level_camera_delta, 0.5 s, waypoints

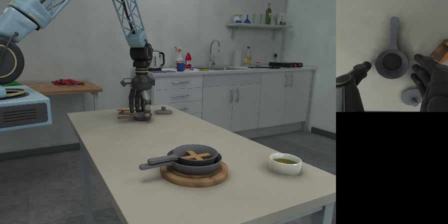R -123 294 1311, 0 100 0, -41 0 91, 112, tips 0 -68 176, 30 66 178, 0 67 178, -30 68 178. Camera 336, 0 22 98, 100 -1 0

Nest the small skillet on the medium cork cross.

R500510500500500500497t500505500i500496500m500497500r500497500
